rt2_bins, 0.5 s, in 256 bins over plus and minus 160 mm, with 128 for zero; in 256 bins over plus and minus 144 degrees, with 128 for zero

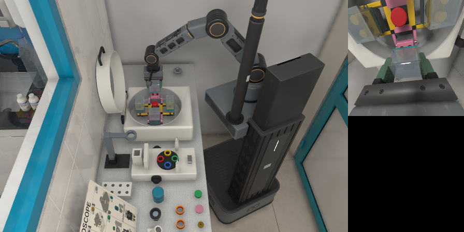R 297 441 196, 0 0 -100, 40 91 0, 56. Base. Camera -785 834 1228, 60 -28 -75, -43 -90 0

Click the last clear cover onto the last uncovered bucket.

0 128 128 107 128 128 128 130 128 128 128
